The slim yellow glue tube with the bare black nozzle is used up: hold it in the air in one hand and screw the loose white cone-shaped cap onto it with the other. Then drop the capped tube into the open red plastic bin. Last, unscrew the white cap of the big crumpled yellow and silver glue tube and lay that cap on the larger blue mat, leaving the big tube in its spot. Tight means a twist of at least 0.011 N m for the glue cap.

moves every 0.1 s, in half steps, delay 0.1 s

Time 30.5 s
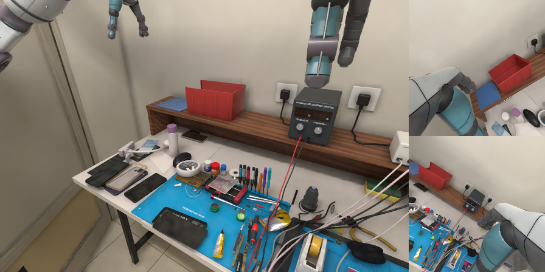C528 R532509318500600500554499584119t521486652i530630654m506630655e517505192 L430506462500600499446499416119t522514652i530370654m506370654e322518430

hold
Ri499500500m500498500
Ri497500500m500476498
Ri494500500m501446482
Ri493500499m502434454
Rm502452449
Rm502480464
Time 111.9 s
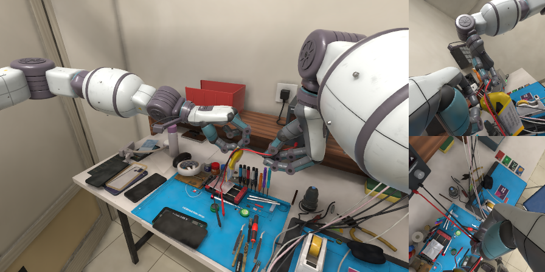C528 R535573362440569539558572462000t522551654i530563655m506560653e539533238 L520577380560578482425563521000t524455633i527432635m509445579e359537429

R491494485
R494496492
hold
hold
hold
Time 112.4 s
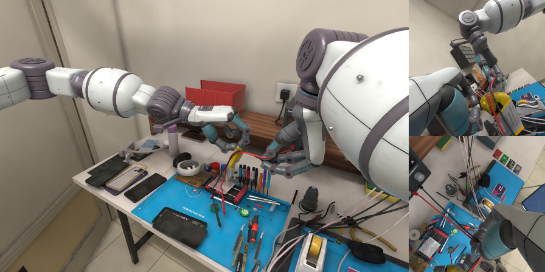C528 R533572359439569539558572462000t521551654i530563655m506560653e539533235 L520577380560578482425563521000t524455633i527432635m509445579e359537429

hold
hold
hold
R498498501
R499498503t501504498i500499499m500507501
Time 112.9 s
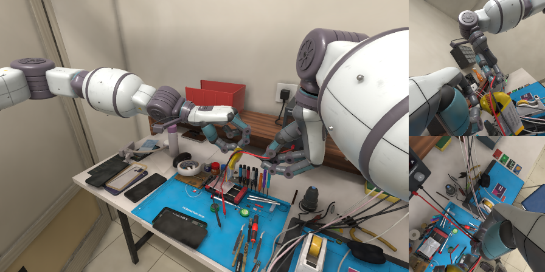C528 R533572359439569539558572462000t521551654i530563655m506560653e539533235 L520577380560578482425563521000t524455633i527432635m509445579e359537429

R503498505t500485501i500515502m499519502
R503500507t500478500i501526501m500533504
R504500509t501478500i501531499m500522500e501492506 Le498498501
R505502511t500478499i500520497m501514499
R507500510t500489499i499509498m501505498
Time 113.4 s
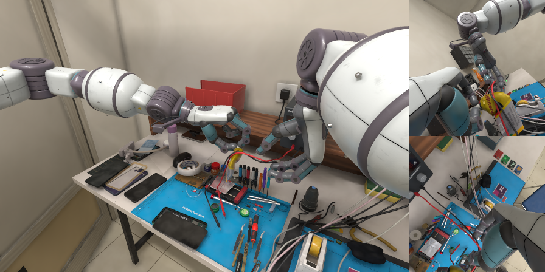C528 R534572360439569539558572462039t522529654i531589656m505589655e539533236 L520577379560578482425563521000t524455633i527432635m509445579e359537429

R507500510t499496500
R506500508
R506502508t500502500
R506502508
R507502510
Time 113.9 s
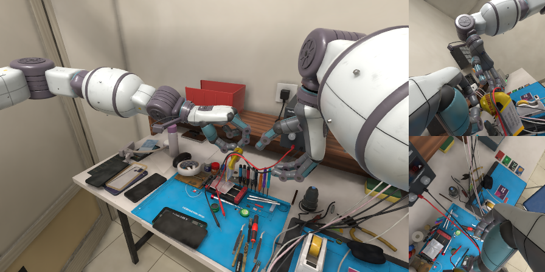C528 R536573363439569539558572462050t521522653i530593655m506593654e539532239 L520577379560578482425563521000t524455633i527432635m509445579e359537429

R507500510
R504500509
R504500509
R506502508
R505502506
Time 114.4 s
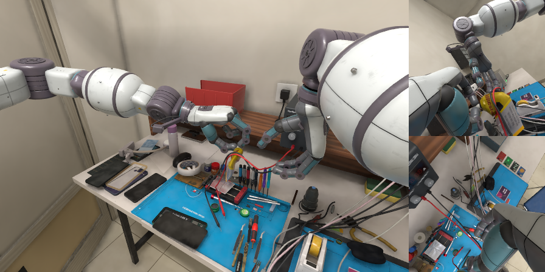C528 R537573365439569539558572462050t522523653i530593655m506593654e540532241 L520577379560578482425563521000t524455633i527432635m509445579e359537429

hold
hold
R500498500
hold
hold
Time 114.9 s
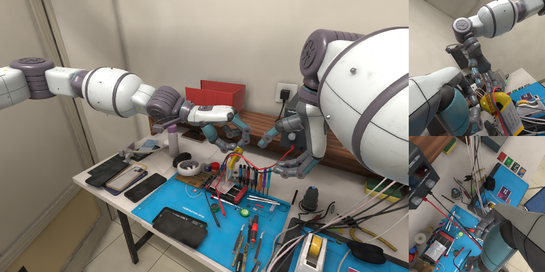C528 R538573366439569539558572462050t522523653i530593655m506593654e540532242 L520577379560578482425563521000t524455633i527432635m509445579e359537429

hold
R504494498t500503500i500496500m500497500
R509486496t500505500i500495500m500495500
R518474492i500495500
R524466491t500504500i500495500m500495500
R529462491501500497500t500504500i500495500m500495500
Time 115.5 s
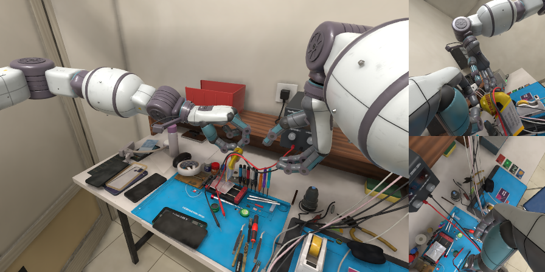C528 R540569365439569539558572462040t522527653i530588655m506588654e540532242 L520577380560578482425563521000t524455633i527432635m509445579e359537429

R531464496502502495500i500495500m500495500
R532472512503502488500t500504500i500495500m500495500
R533480529503504479500t500504500i500495500m499495500e499482518
R532494545504506470500t500504500i500495500m499495500e501482530
R530504555506506464500t499504500i500495500m500495500e501486530
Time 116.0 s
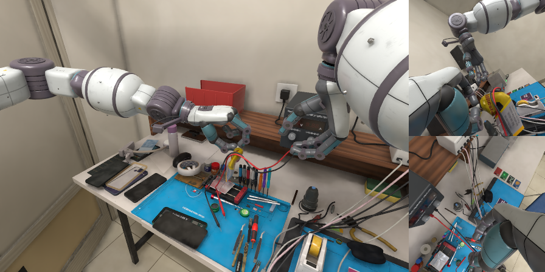C528 R549562367448575542565566463027t522533653i530580655m506580654e540529244 L520577379560578482425563521000t524455633i527432635m509445579e359537429

R528512560507506464500t499504500i500495500m500495500
R526516561507506464500t500505500i500494500m500495500
R523522560507508464500t500505500i500494500m500495500
R521520559507508464500t500505500i500494500m500495500
R518518553508506465500t500505500i500494500m500495500
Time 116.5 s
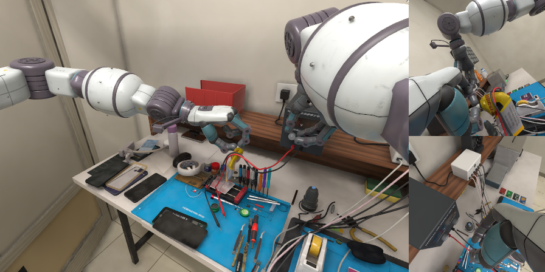C528 R557566382475584548580546462012t521540653i530572655m506573655e540527253 L520577379560578482425563521000t524455633i527432635m509445579e359537429

R516516548506506471500t500505500i500494500m500495500e498494529
R515514537507504477500t500505500m500495500e499496527
R512508532504504480500t500505500m500496500
R510506522502504486500t500505500m500497500
R507506515502502490500t500505500
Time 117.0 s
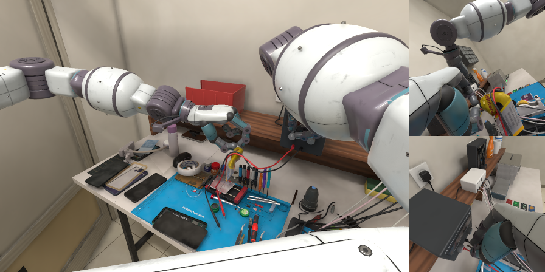C528 R562569393495585552587529460000t522547653i530565655m506565655e540527261 L520577380560578482425563521000t524455633i527432635m509445579e359536429

Rt500503499i500497499m500498499
Rt500506498i500495498m500498499
Rt500504498i500496498
Rt500503499i500497499
hold
hold
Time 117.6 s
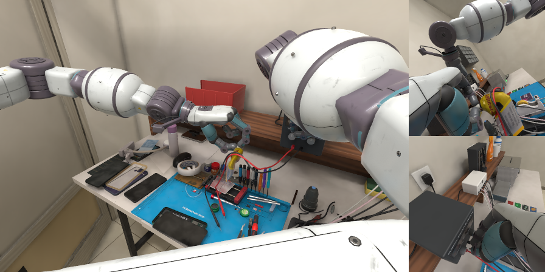C528 R563569394498585553588527460000t521550653i530565655m506563654e540527263 L520577379560578482425563521000t524455633i527432635m509445579e359536429

R500500504
R500500509
R499498512
R499498512
R499498512
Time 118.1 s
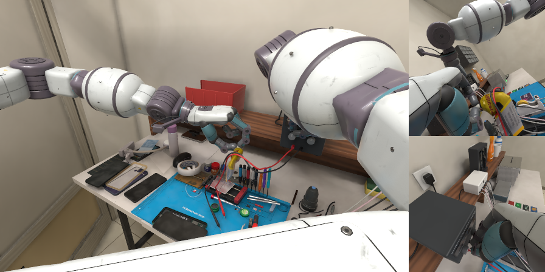C528 R563569396498585553588527460000t521549653i530564655m506563654e540527264 L520577380560578482425563521000t524455633i527432635m509445579e359536429

R499498512
R499498512
R499498512
R501500511
R504500509
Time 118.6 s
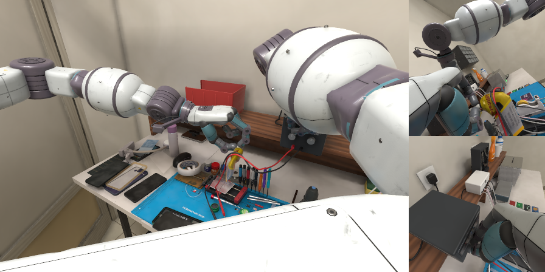C528 R563569399498585553588527460000t521549653i530564655m506563654e539527267 L520577380560578482425563521000t524455633i527432635m509445579e359536429

R506500508
R507498510
R505500511
R506498513
R508500512
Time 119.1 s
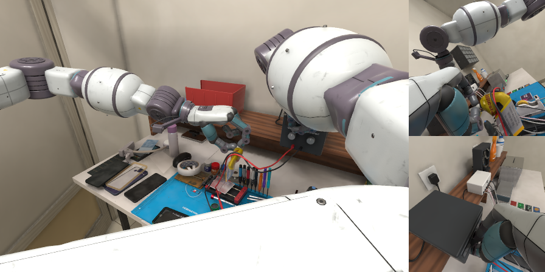C528 R564569401498585553588527460000t521549653i530563654m506563654e539527269 L520577379560578483425563521000t524455633i527432635m509445579e359536429

R509500514i500499499
R510500511
R510500511
R510500511t501503499e496492511
R509500514
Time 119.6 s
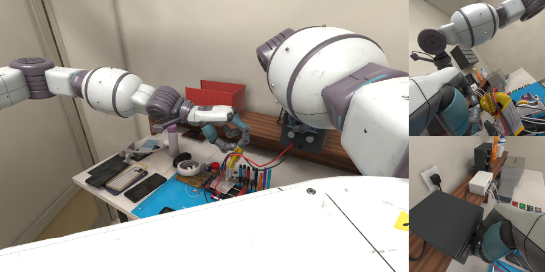C528 R565569403498585553588527460000t521549653i530563654m506563654e539527272 L520577379560578483425563521000t524455633i527432635m509445579e359536429

R509500514i500500501
R510500513t500502499
R510500511 L500500500500500500500
R510500511i501501500
R509500514
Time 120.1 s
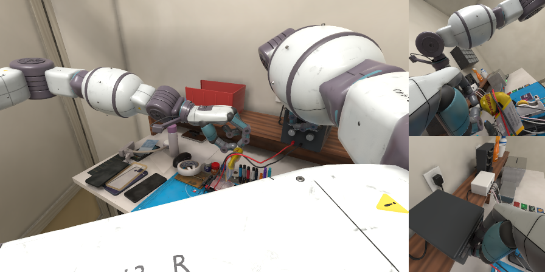C528 R567569406498585553588527460000t520548653i530562654m506563654e538526274 L520577379560578483425563521000t524455633i527432635m509445579e359537429

R510500513
R508500512
R507500510i500501500
R506500508
hold
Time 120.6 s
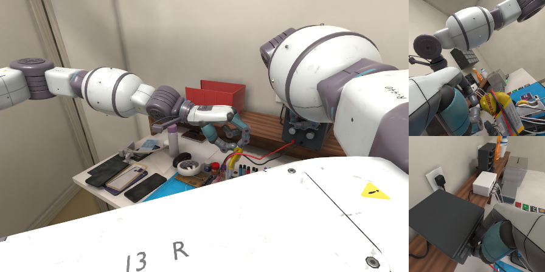C528 R568569408498585553588527460000t520548653i530562654m506563654e538526277 L520576379560578483425563521000t524455633i527432635m509445579e359537429

hold
hold
hold
hold
hold
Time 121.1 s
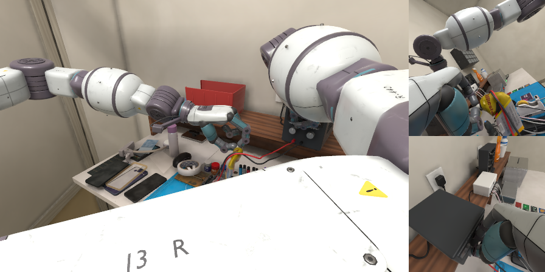C528 R569569409498585553588527460000t520548653i530563654m506563654e538526277 L520577379560578483425563521000t524455633i527432635m509445579e359537429

hold
hold
hold
hold
hold
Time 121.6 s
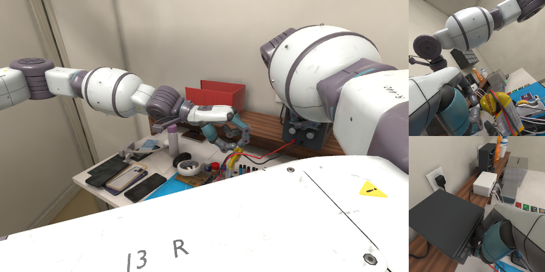C528 R569569409498585553588527460000t520548653i530563654m506563654e538526277 L520577379560578483425563521000t524455633i527432635m509445579e359537429

R503500501
R503500497
R505500491
R506502489
R506502489
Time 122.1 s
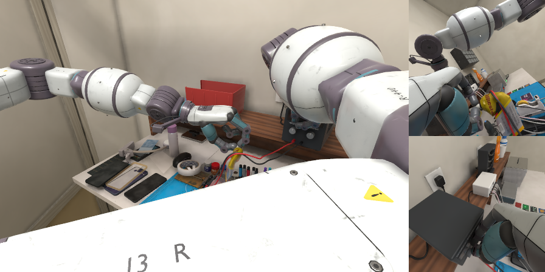C528 R569569408498585553588527460000t520549653i530564654m506563654e538526276 L520577379560578483425563521000t524455633i527432635m509445579e359537429

R507500490 L500500500
R507500492t501503499i500499500
R510500493
R511500495
R512500497
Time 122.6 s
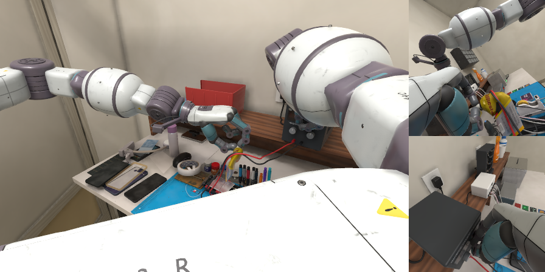C528 R571569405498585553588527460000t520550652i530564655m506563654e538527274 L520577380560578483425563521000t524455633i527432635m509445579e359537429

R510500502i499498499
R509500505
R509500509t501503500
R510500511
R509500515e496492511
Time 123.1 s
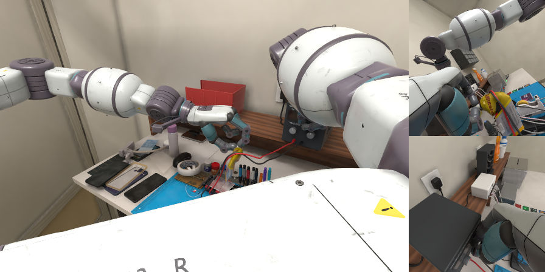C528 R573569406498585552588527460000t520548653i529562653m506563654e538527275 L520576379560578483425563521000t524455633i527432635m509445579e359537429

R510500517t501503499
R510500522
R511504524i501500500
R508504523
R500502504500500500500
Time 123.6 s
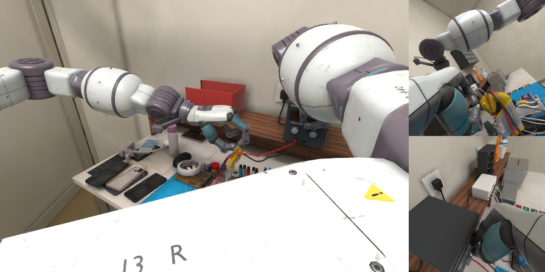C528 R575568407498585552587527459000t520548653i529562653m506563654e538526277 L520576379560578483425563522000t524455633i527432635m509445579e359537429

R498502505502500499500i501501501
Rt501502499i501500500
hold
R502502508
hold
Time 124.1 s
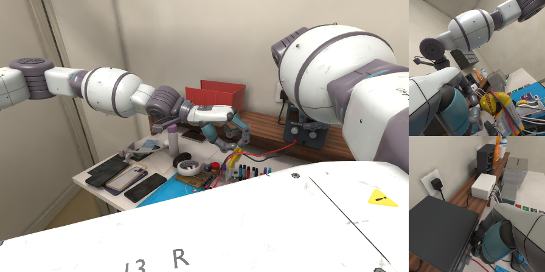C528 R575569406498585552587527459000t520549652i530563654m506563654e538527276 L520576379560578483425563522000t524455633i527432635m509445579e359537429

hold
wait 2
R500500509
R499498512
R500496513
R502492514
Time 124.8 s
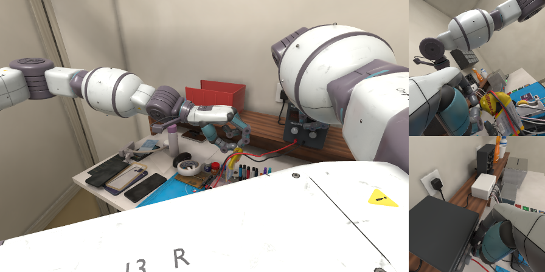C528 R574569406498585552587527459000t520549652i530563654m506563654e538526276 L520577379560578483425563521000t524455633i527432635m509445579e359537429

R505490515
R506488517
R507492519
R507494521
R508500518
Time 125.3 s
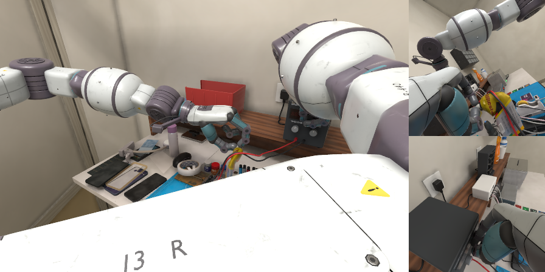C528 R575567408498585552587527459000t520549652i530563654m506563654e537526278 L520576379560578483425563521000t524455633i527432635m509445579e359537429

R507500515
R508500512
R508500512
R507500515501500497500
R507500515
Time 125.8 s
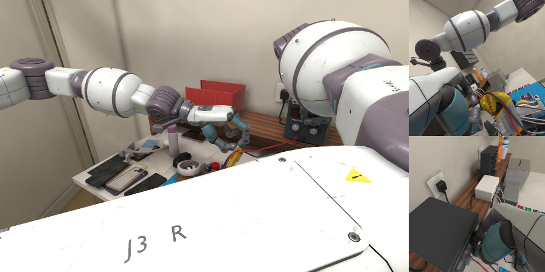C528 R577567410498585552587527460000t520549652i530563654m506563654e537526280 L520577379560578483425563521000t524455633i527432635m509445579e359537429

R507500515
R508500512
R506500513
hold
hold
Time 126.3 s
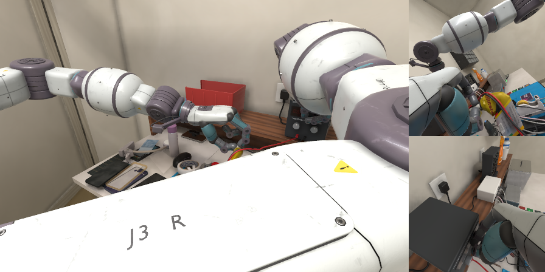C528 R578567413498585552587527459000t520549652i530563654m506563654e536526283 L520577379560578483425563521000t524455633i527432635m509445579e359537429

hold
Rt501503500
hold
hold
R501502502t501500500i500502501m500502501
R500504500t501490500i500513502m500513501
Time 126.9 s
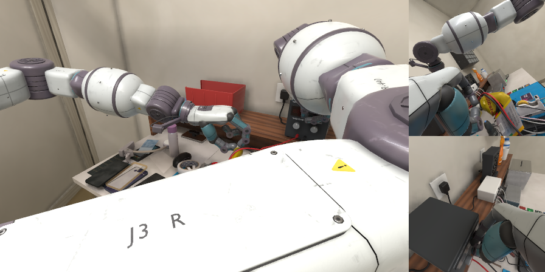C528 R578567413499585553588526459000t520549653i530563654m506563654e536526283 L520577379560578483425563521000t524455633i527432635m509445579e359537429

R497506493t501479501i501523502m500526502
R491504486t501475500i501525501m500527500e502496481
R488498475i500521499e505494469
R483492464500498500500i499511499e508498459
R480488443503494501500t500498500i499504500e512500435
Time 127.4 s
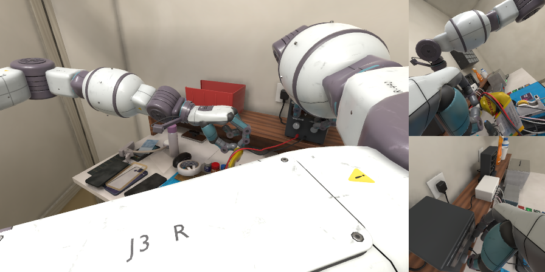C528 R576567410499585553588526460047t521524653i531591655m506592655e537526279 L520577380560578483425563521000t524455633i527432635m509445579e359537429

R481484425503490501500e513500408
R482480409508480498500
R480484399512470497500
R475492395514458498500
R472496396516452497500
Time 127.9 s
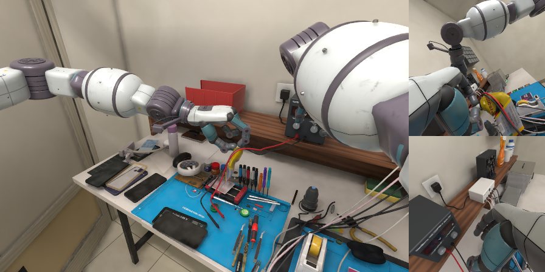C528 R571563389492581557594526476050t521523653i530593655m506593655e540528254 L520577380560578483425563521000t524455633i527432635m509445579e359537429

R466506399521448497500
R459514402521446497500
R455522406521446497500
R451530413521448497500
R448540421521448497500
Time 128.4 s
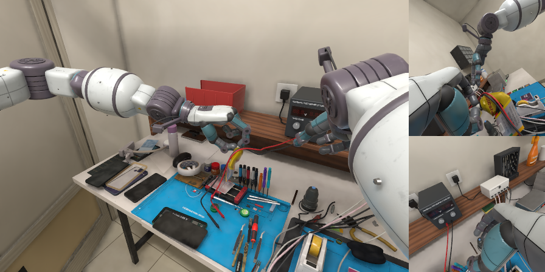C528 R559566364468573561595522523050t521523653i530593655m506593655e534537215 L520577379560578483425563521000t524455633i527432635m509445579e359537429

R445550429521448497500
R443558443521448497500
R441562454521450497500
R445562471519454498500
R450562483516458497500
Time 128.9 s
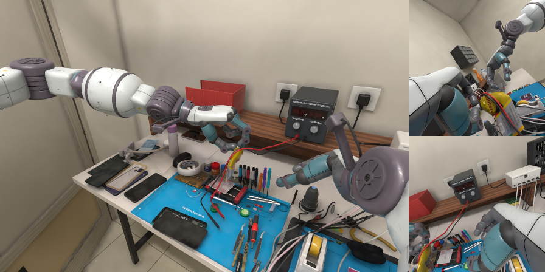C528 R543580349446565553576510565050t521523653i530593655m506593655e523540193 L520577379560578483425563521000t524455633i527432635m509445579e359537429

R459558497514462498500
R468550506513468499500
R477536508511478499500
R485524505506486499500
R490512502
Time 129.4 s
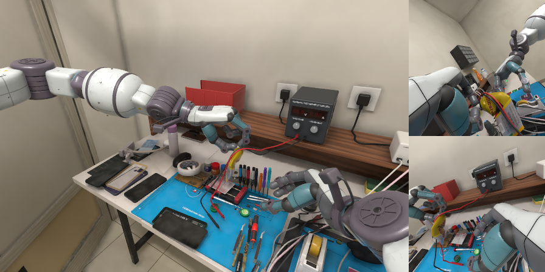C528 R534592348435562544556500583050t521523653i530593655m506593655e524542194 L520577380560578483425563521000t524455633i527432635m509445579e359537429

hold
hold
hold
R493504503503500501500t500498500i500502500m500502500
R482510508
R467520515502500504500t500498500
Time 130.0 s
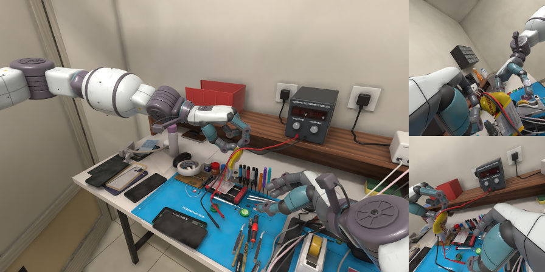C528 R533593349434561544554499584051t521522653i530594655m506594655e525542195 L520577380560578483425563521000t524455633i527432635m509445579e359537429

R455526521502502504500
R444532526502502504500
R440534528502502504500
R438534529503502505500
R440534528504502505500
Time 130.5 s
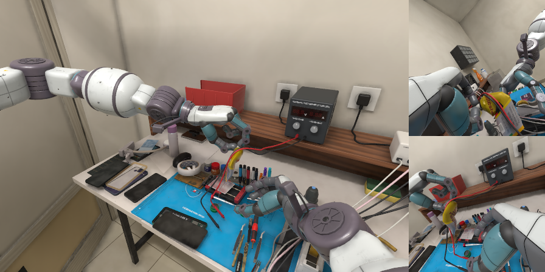C528 R520600355432558545555500583054t521521653i530595655m506595655e527543198 L520577379560578483425563521000t524455633i527432635m509445579e359537429

R446532527503502503500
R449532528
R455530527501502502500
R458530528
R462528527
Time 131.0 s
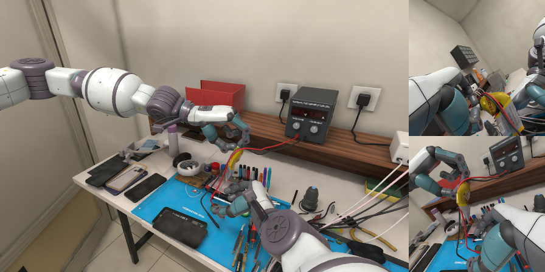C528 R507608362431555547557500582054t521521653i530595655m506595655e530546205 L520577379560578483425563521000t524455633i527432635m509445579e359537429

R463526526e516498534
R470524521e514494535
R475518518
R480518514
R482516513
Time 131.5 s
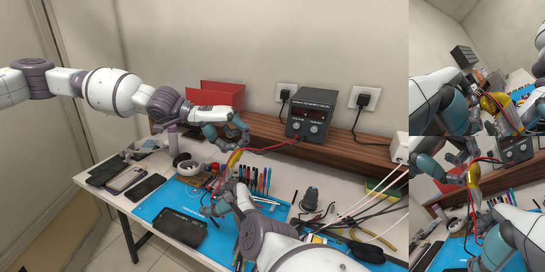C528 R498614368431555547557500583054t521521653i530595655m506595655e533546214 L520577380560578483425563521000t524455633i527432635m509445579e359537429

R485514509e503508516
R485512509
R488510508
R494506505
hold
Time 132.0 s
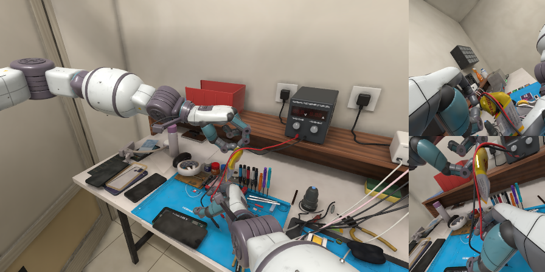C528 R495617371431555547556500583054t521521653i530595655m506595655e535548218 L520577380560578483425563521000t524455633i527432635m509445579e359537429

hold
hold
R496502502502502499500t500504500i500495500m500496500
R494504501503504497500t500506500i500494500m500495500
R497504497503508497500i500494500m500495500
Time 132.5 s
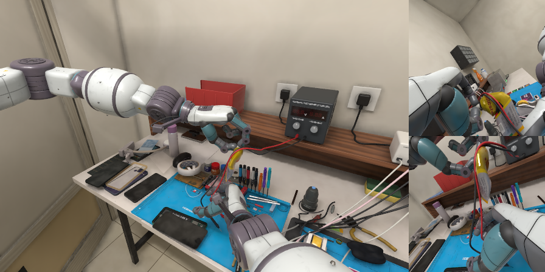C528 R494618371432555548557499582049t521523653i530592655m506593655e534550218 L520577380560578483425563521000t524455633i527432635m509445579e359537429

R503498497505510497500t500504500i500493500m500495500
R504498498505508497500t500504500i500493500m500495500
R502500499505508497500i500493500m500495500
R500500500505510496500t500504500i500493500m500495500
R499500498505510496500t500504500i500493500m500495500
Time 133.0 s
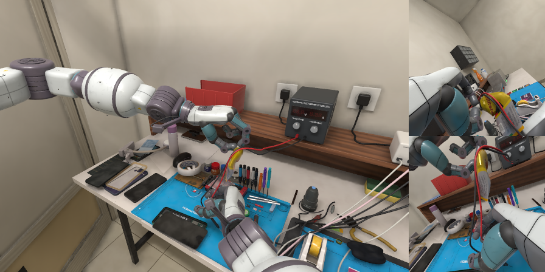C528 R494618371437555555563494578034t521529653i530582655m506585655e532559213 L520577380560578483425563521000t524455633i527432635m509445579e359537429

R499498498507510497500t500504500i500493500m500495500
R501500497507510497500t500505500i500493500m500495500
R499502498507512497500t500505500i500493499m500495500
R499500498508514494500t500505500i500493499m500495500
R499502498510518493500t500505500i500493500m500495500
